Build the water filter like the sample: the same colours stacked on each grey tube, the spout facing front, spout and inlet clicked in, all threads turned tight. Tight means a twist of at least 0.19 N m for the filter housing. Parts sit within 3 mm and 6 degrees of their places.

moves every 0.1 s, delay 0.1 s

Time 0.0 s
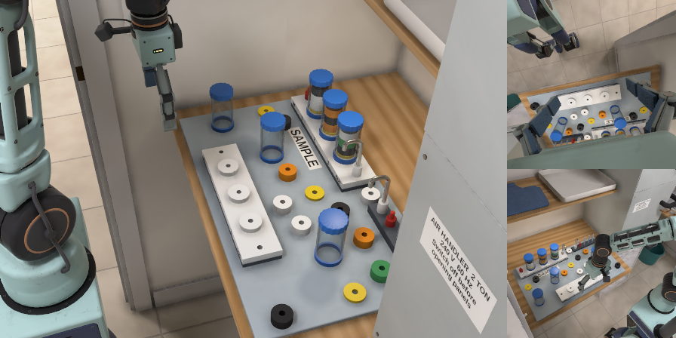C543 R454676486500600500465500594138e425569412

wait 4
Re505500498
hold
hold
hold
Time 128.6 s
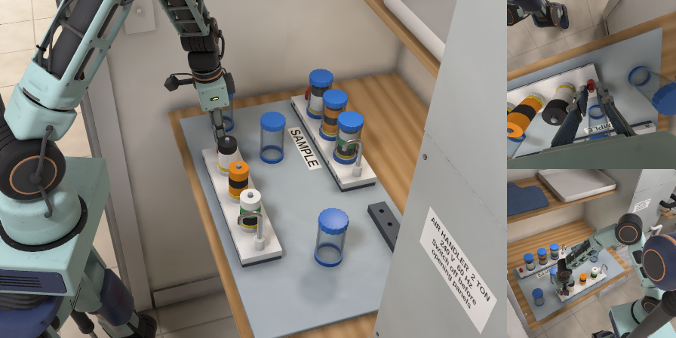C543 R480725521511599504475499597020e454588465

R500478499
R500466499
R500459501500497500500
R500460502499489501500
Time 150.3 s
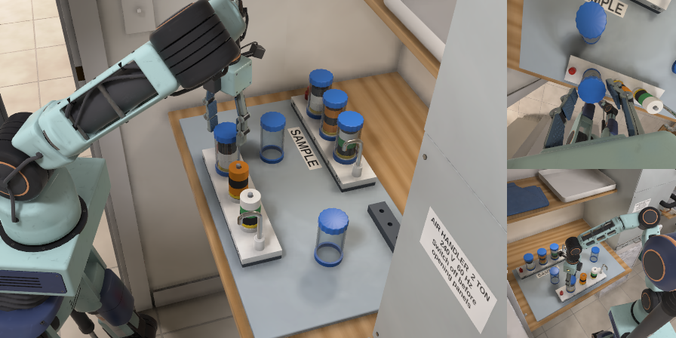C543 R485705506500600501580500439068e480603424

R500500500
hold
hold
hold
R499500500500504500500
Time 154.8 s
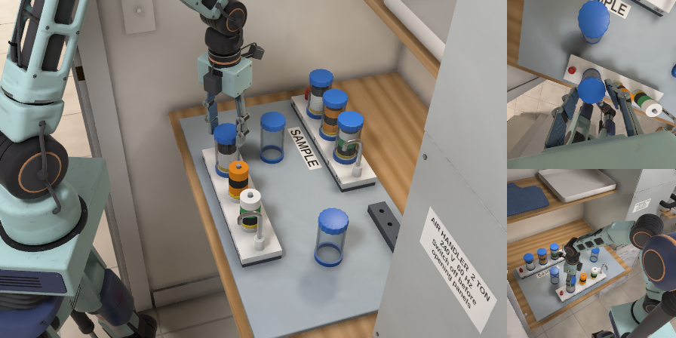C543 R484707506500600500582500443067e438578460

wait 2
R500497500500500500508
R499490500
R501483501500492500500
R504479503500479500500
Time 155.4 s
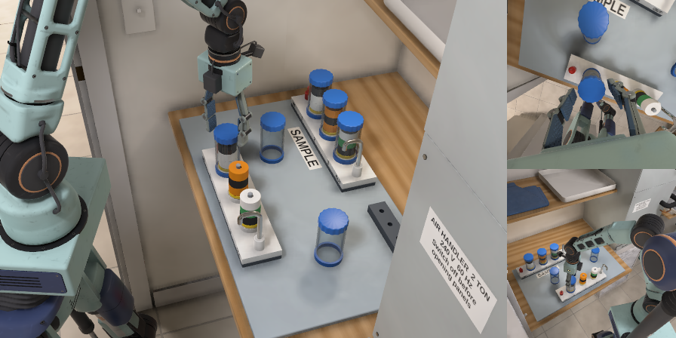C543 R484705506500600500582500442076e437577459

R509483506500466500500
R514491511500456500500
R518498514500450500500
R519501515500449500500
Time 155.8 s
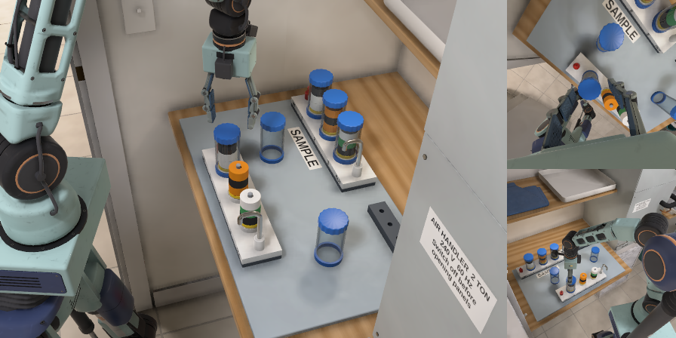C543 R488698509500600500599500486076e438577457

R520502514500449500500
R520502515500448500500
R520502516500449500500
R520501516500449499500
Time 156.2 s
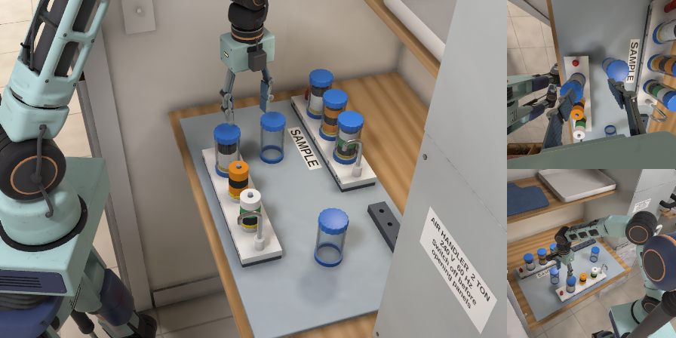C543 R496699515499600500581501559076e448582459

R520502515501449499500
R520504515501448500500e526517499
R518507513500450500500e526519499
R516511512500453500500
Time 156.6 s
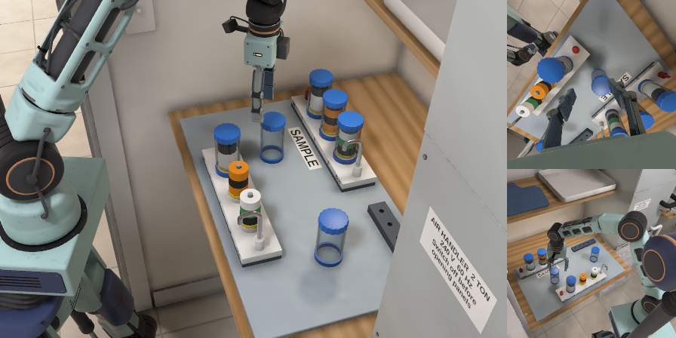C543 R505699522500600500516500599076e458589460

R510513509500462500500
R505515504500474499500
R502512501501486499500
R500505500501495500500
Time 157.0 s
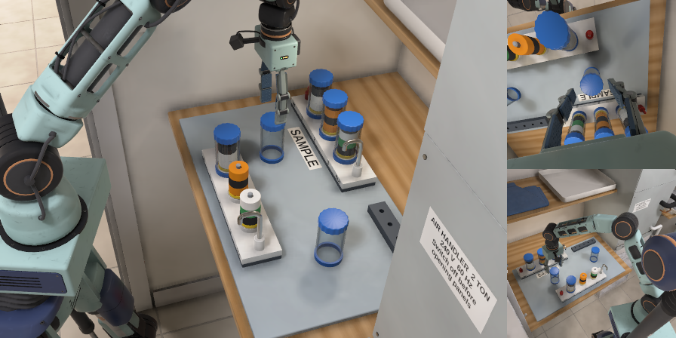C543 R510705526500600499460500592076e466596461

hold
hold
hold
R500514500
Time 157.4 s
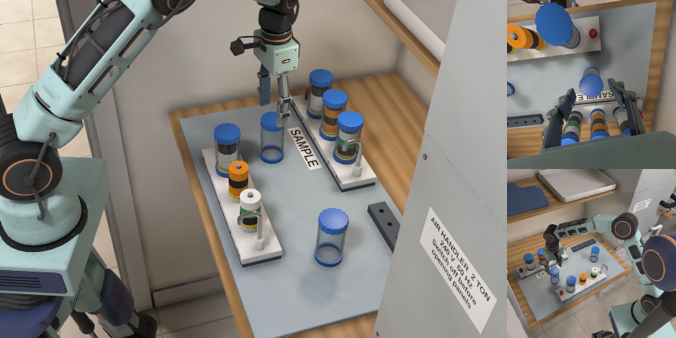C543 R510706526500600500456500590076e467596460

R500525500
R500521500
R500507500500500500476
hold
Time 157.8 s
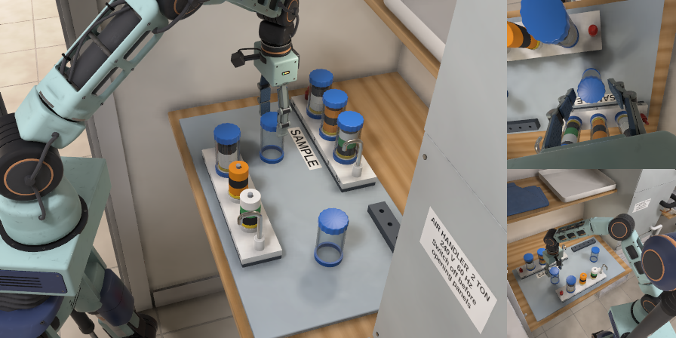C543 R510714526500600500456500590076e469599462

R500500500
hold
hold
hold
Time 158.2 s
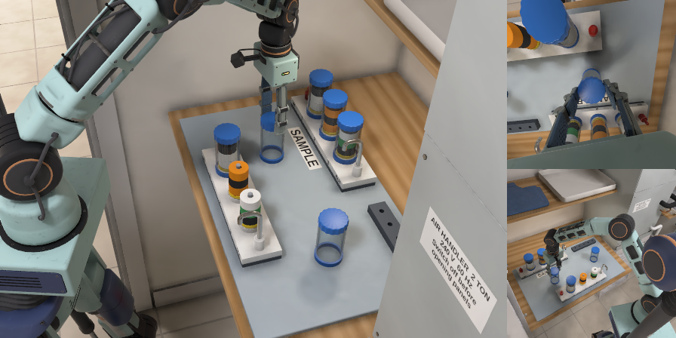C543 R510714526500600500456500590056e469599462

R500499500500499500500
R500494500500496500500
R500487499500491500500
R498479493500478500500
R495474486499464500500
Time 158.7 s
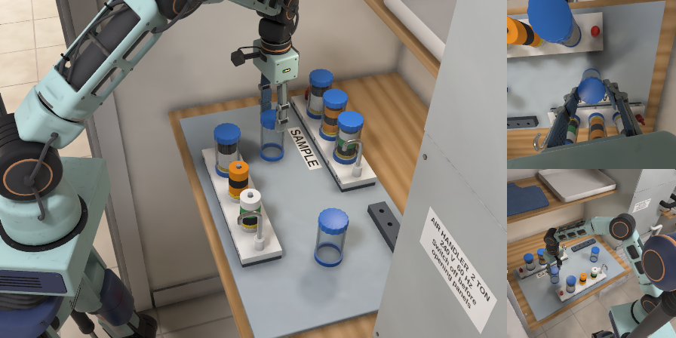C543 R510711526500600500450499587056e469598461

R493473480499455500500
R492475476499453501500
R491476474499451501500e496487468
R491477473499450501500
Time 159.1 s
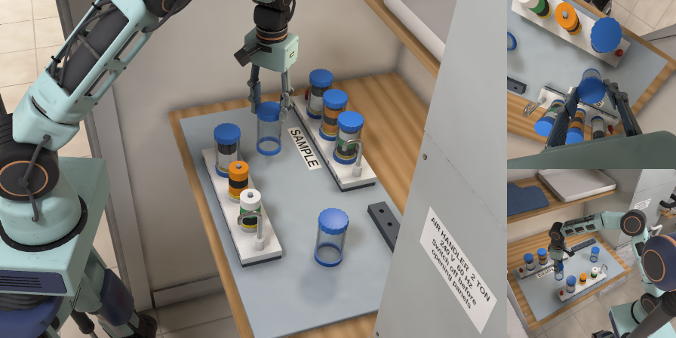C543 R507700518500600500409500542056e466591451

R491477473499451500500
R490478473499451500500
R489478473499451500500
R489479473499451501500
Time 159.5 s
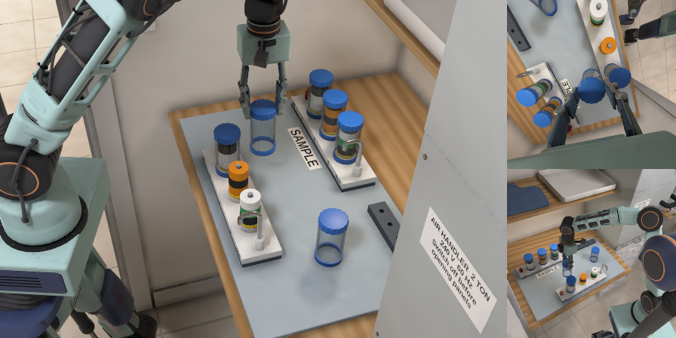C543 R503690506501600499405501469056e462585437

R487480473499450501500e487491470
R486482475499451501500e488493469
R485485477500451501500e489496470
R485488478500451501500e492499470
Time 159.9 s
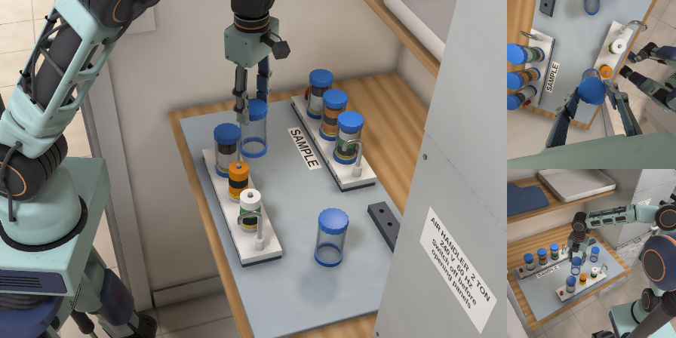C543 R498681495502600500451501413056e455581424

R486494480499453501500e498504472
R488500484499459501500
R492507491500470501500
R497510497500481501500
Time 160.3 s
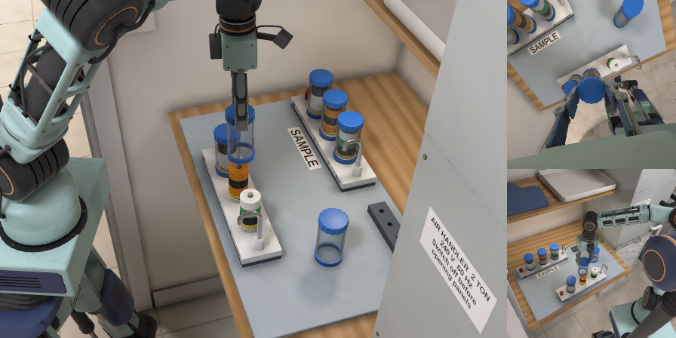C543 R492678486501600500518500402056e453582411

R499507500499491501500
hold
R500500500500500500500
hold
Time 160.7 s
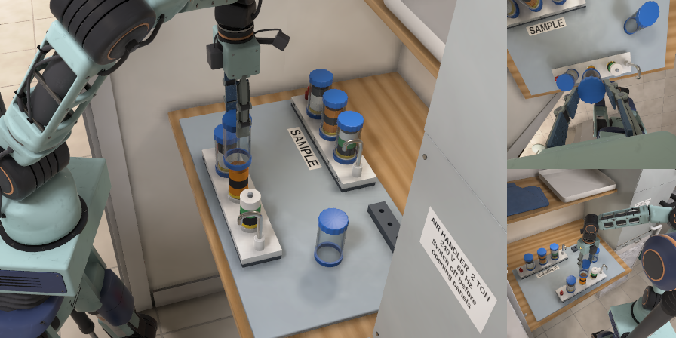C543 R491681485500600500535500406056e456584409

R500501500500499500500
R500509500500492500500
R501520499500485500500
R502530500501482500500
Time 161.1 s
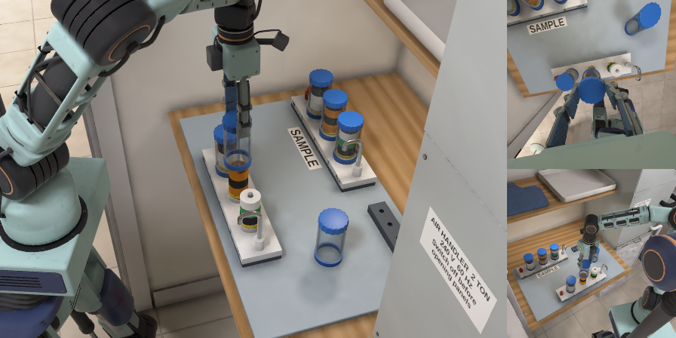C543 R491682485500600500539500408056e457585409

R500536501501481500500
R500538500500481500500
R500536500500482500500
R500525500500489500500
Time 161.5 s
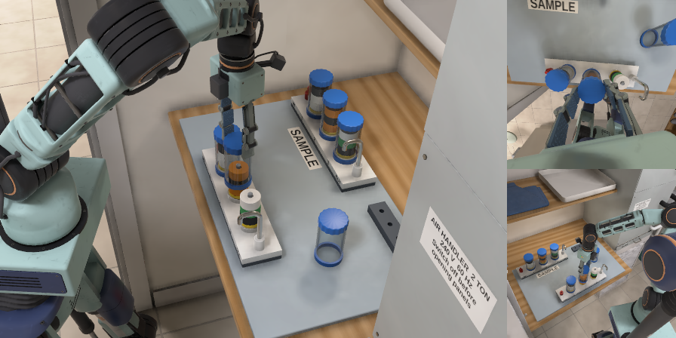C543 R491697485500600500563500423056e466592408

R500512500
R500503500
R500501500
hold
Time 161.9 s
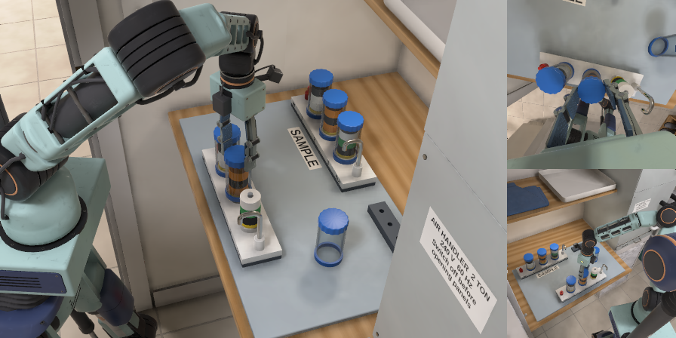C543 R491704485500600500571500429056e470596409

hold
R500501500500524500500
R500501499500547500500
R499501499500555500500
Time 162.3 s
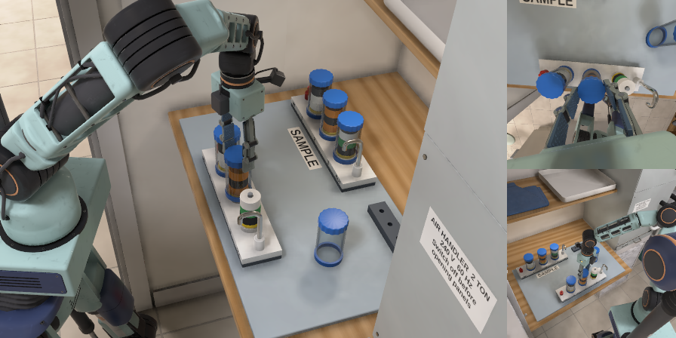C543 R491704485500600500552501415056e469594410

R499501499500555500500
R499501499500557500500
R499501499499556500500
R499501500499556500500
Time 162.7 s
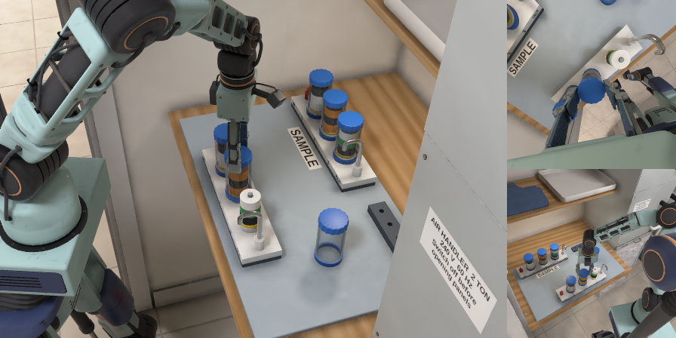C543 R491704485500600501472501404056e461586418

R499501500499556500500e486489517
R498501500500555500500
R498501500500555500500
R498501500500556500500
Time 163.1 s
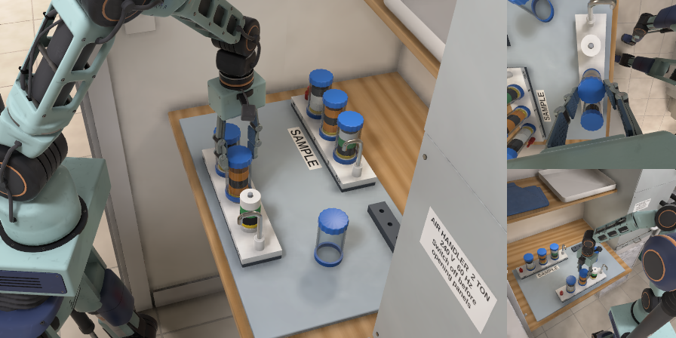C543 R491704485500600501410501457056e455581425

R498501500500555501500
R499501500500555501500
R499501501500556501500
R499501501500555501500
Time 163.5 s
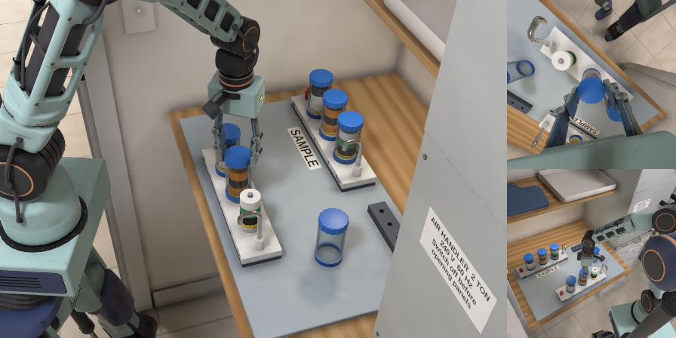C543 R491705485500600500408500538056e449577432

R499501501500556501500
R499501501500556501500
R499501501501555501500
R499501501501556500500
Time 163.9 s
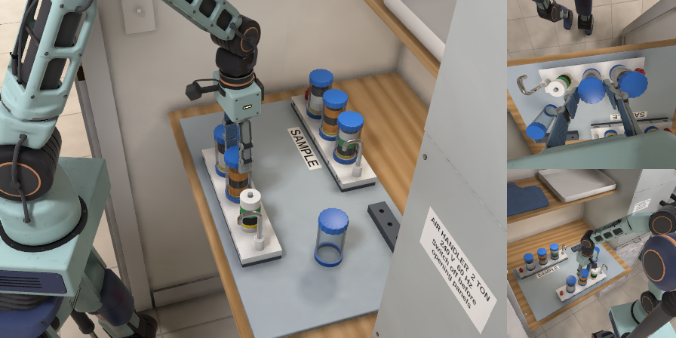C543 R491705485500600500466500594056e446576438

R500501501501555500500
R500501501501556500500
R500501501501556500500
R500501501501556500500
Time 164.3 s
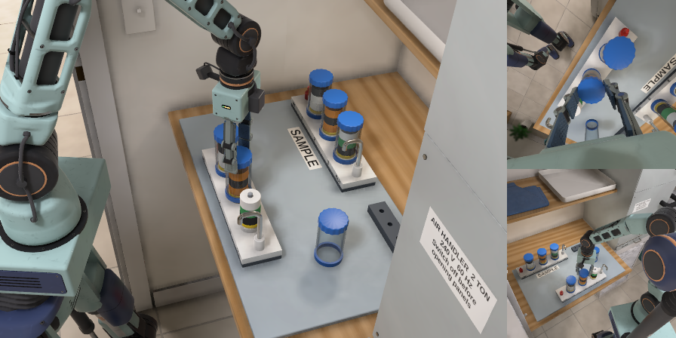C543 R491705485500600499548501588056e443575442

R500501501501555500500e497499504
R500501500501556499500
R501501500500556499500
R501501500500556499500
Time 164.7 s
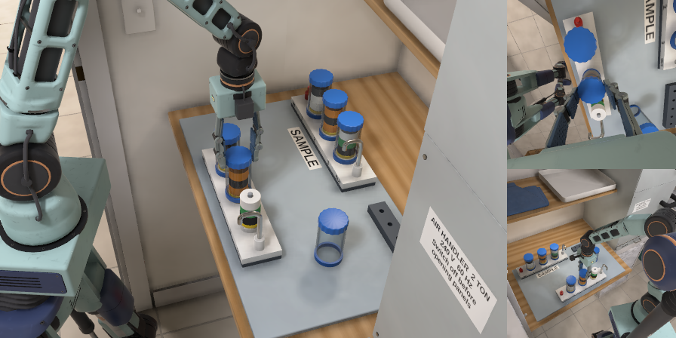C543 R491705485499600500597501524056e441575445

R500501500500556499500
R500501500500555499500
R500501499500551499500
R500501499500533499500
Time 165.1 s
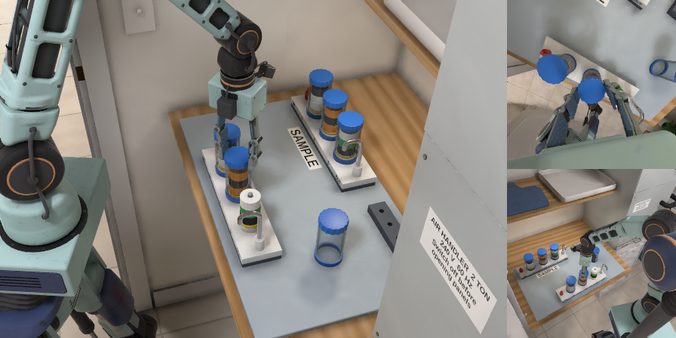C543 R491705485499600500583500444056e439575448

hold
hold
R500501500499500500500
hold
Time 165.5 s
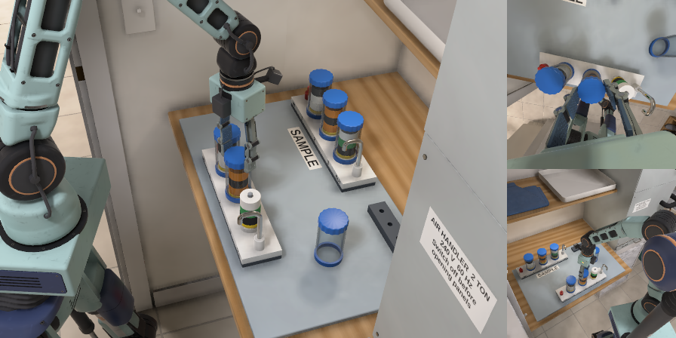C543 R491705485500600500571500429056e438575449

hold
R500501499500500500512
hold
hold
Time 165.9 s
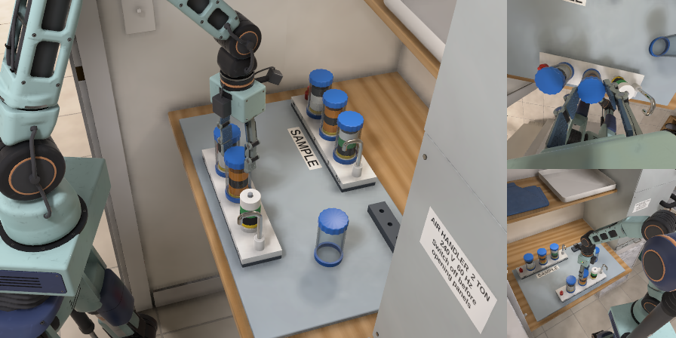C543 R491705485499600500571501429059e438575449

hold
R500499501499496500500
R500499501499477500500
R499500501500456500500
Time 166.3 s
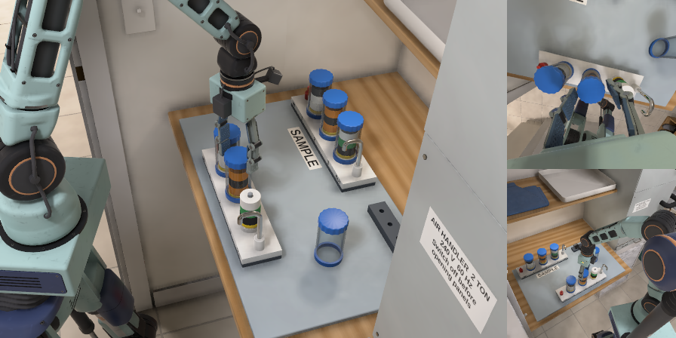C543 R491705485499600499575500434068e438575449

R500500500500447500500
R500500500500446500500
R500500500500445500500
R500500500500444500500
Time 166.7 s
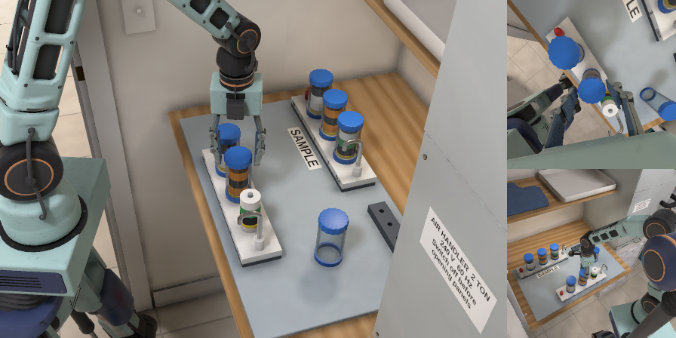C543 R491705485500600499600500506068e440575447

R500500500500444500500e507501489
R500500500500445500500
R500500499500445501500
R500500500500445501500
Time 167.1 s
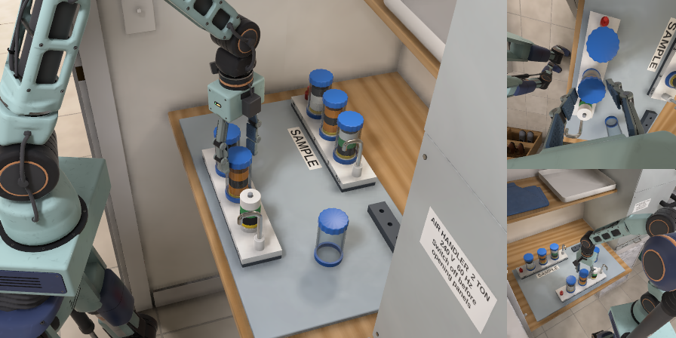C543 R491705485500600500562500578068e442575443

R501501500500445500500
R500501500500445500500
R499500500500445500500
R500499500500445500500
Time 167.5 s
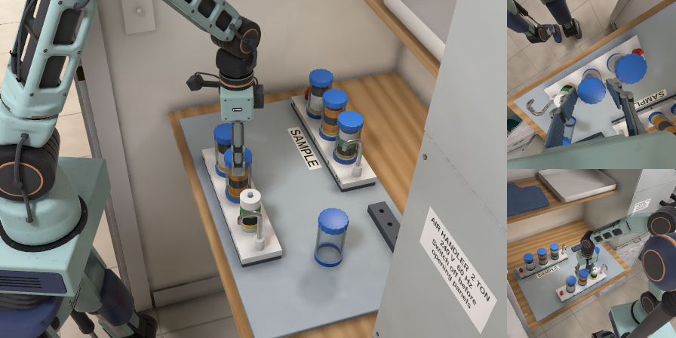C543 R491705485500600500484500599068e445576439

R500500500500446500500
R500500500500445500500e511504487
R500501500500444500500
R500500500500445500500
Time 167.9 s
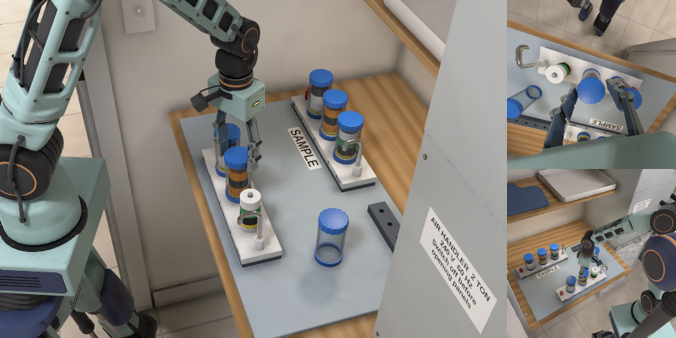C543 R491705485500600500416500555068e448577435

R500500500500446500500
R500500500500445500500
R500500500499445500500
R500500500499445500500
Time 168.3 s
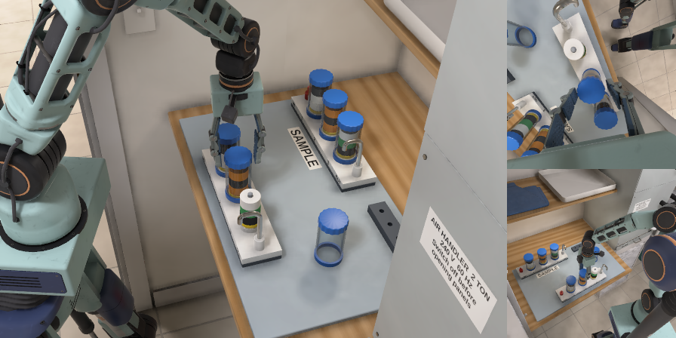C543 R491705485500600500403500475068e452579429

R500500501500445500500
R500500500500445500500e516512480
R500501500500445500500
R500501500500446500500
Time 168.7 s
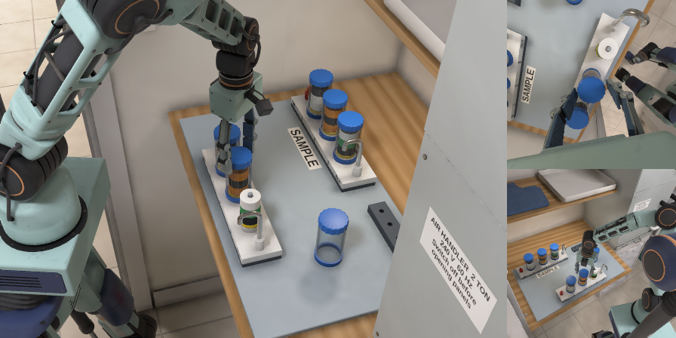C543 R491705485500600500453500411068e458583422

R500500500500446500500
R500500500500445500500
R500500500500445500500
R500500500500449500500
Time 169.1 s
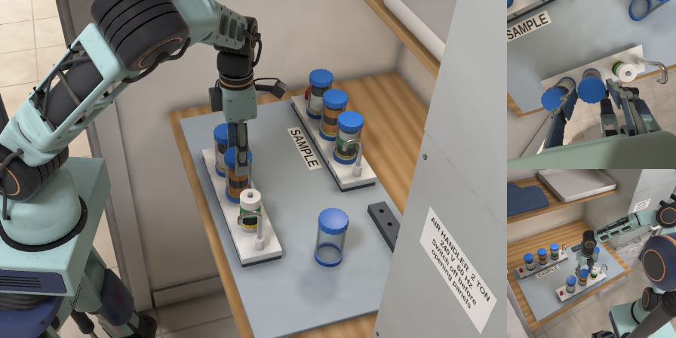C543 R491705486500600501533500406068e465590414

R500500500500468500500
hold
hold
hold
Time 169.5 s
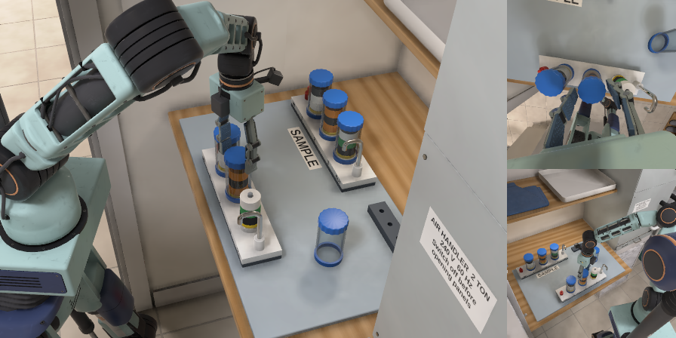C543 R491705486500600501567500425068e470594409

R500500500500500500483
hold
hold
hold
hold
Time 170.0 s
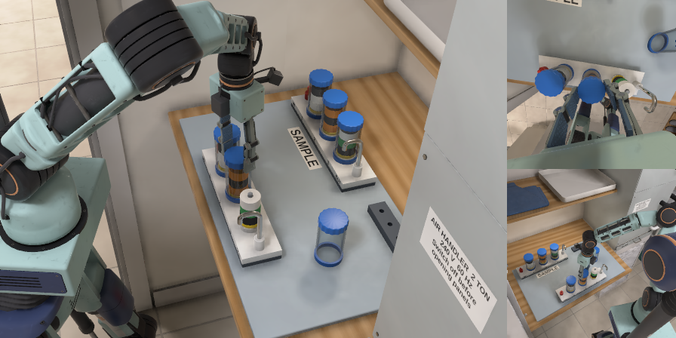C543 R491705485501600501567500425056e469594410

hold
R499501500500504500500
R499501500500524501500
R499501500500544501500e489487512
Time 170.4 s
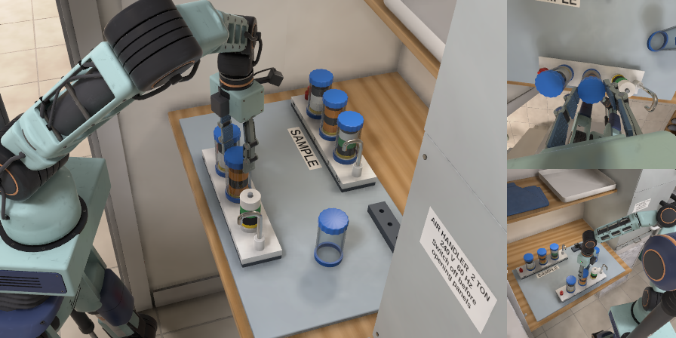C543 R491705485501600501561500421056e469594410

R499501500500554500500
R499501500500556500500
R499501500500557500500
R499501500500556500500
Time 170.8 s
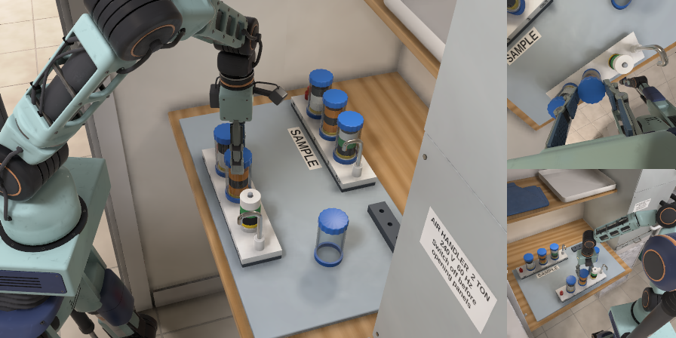C543 R491705485500600500487500401056e463587416

R499501500500556500500
R499501500500556500500
R499501500500556500500
R499501500500556500500
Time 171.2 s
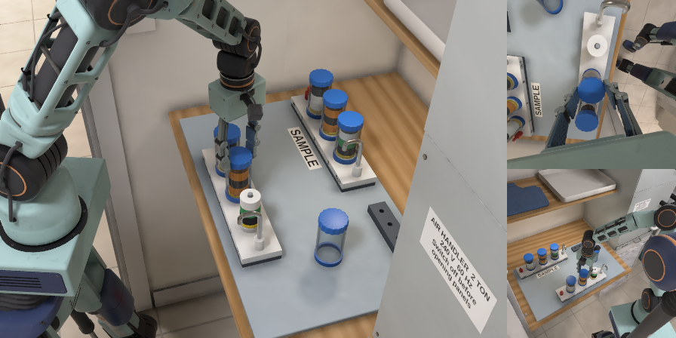C543 R491705485500600500417500444056e456581425

R499501500500555500500
R499501500500555500500e491495513
R499501500500556500500
R499501500500556500500
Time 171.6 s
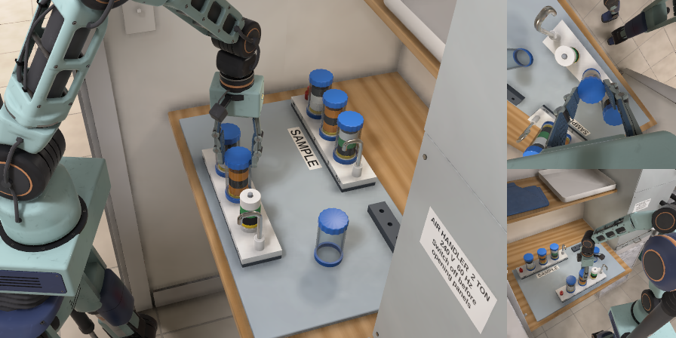C543 R491705485500600500403500524056e451578431

R500501500500555500500
R500501500500556500500
R500501500500555500500
R500501500500555501500
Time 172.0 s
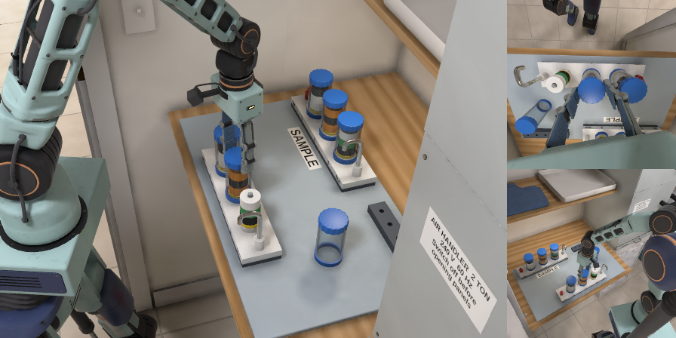C543 R491705485500600500452500588056e447576437

R500501500500556501500
R500501500500555500500
R500501500500556500500
R500501500500556500500
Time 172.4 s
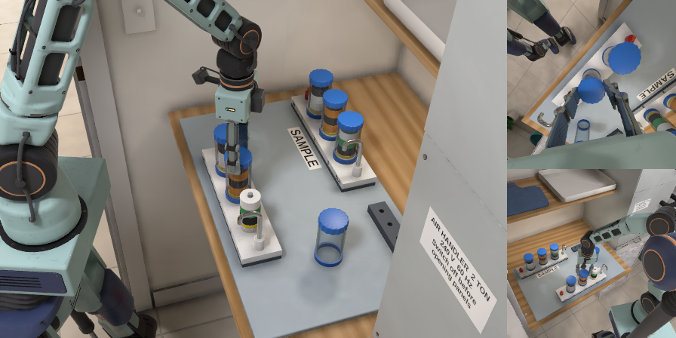C543 R491706485500600500533500594056e444576441

R500501500500555500500
R500501500500556500500
R500501500500556500500
R500501500500556500500
